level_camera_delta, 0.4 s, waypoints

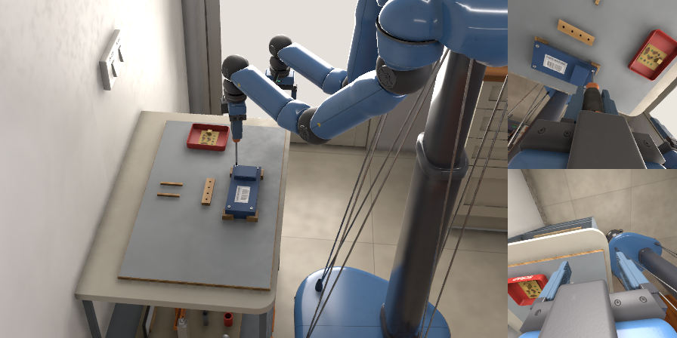R 89 1366 1845, 0 100 0, 100 0 -10, 86. L -48 1272 1580, 0 100 0, -14 0 99, 33. Base. Camera 1468, 0 67 74, 100 0 0

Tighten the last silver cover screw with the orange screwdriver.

R500500500500501500500 L500502502500408500467 B499501500
